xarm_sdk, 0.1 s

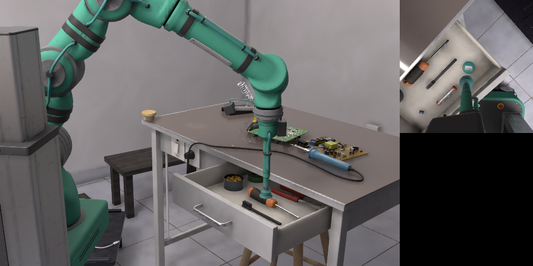R 160 -527 101, 4 -3 -100, -99 -17 -3, 40. Camera -894 -480 604, 95 11 -31, 12 -99 1
arm.set_servo_cartesian([160.1, -526.9, 101.4, -178.3, -2.2, -80.4])
arm.set_gripper_position(850)

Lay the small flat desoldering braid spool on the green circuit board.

arm.set_servo_cartesian([166.5, -529.0, 98.2, -179.9, -0.4, -80.1])
